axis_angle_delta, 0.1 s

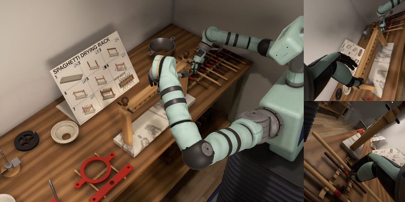R 567 -174 68, 1 10 -99, 4 99 10, 5, tips 13 33 104, 18 51 107, 4 51 107. L 440 331 386, 0 0 -100, -87 50 0, 35, tips 12 -16 105, 18 -63 105, 4 -63 105. Base. Camera -125 1042 1250, 44 -54 -72, -77 -64 1

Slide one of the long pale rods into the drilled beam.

right position: -2.0 2.2 1.0; rotation: 0.61 0.76 0.24 0.2; gripper: 0.0; thumb: 0.0 0.8 -0.3; index: 0.0 -0.3 -0.1; middle: 0.0 -0.3 -0.1
left position: 0.0 0.0 0.0; gripper: 3.4; thumb: 0.0 0.1 0.0; index: 0.0 -0.1 0.0; middle: -0.1 0.0 0.1
base: 0.0 0.0 0.0
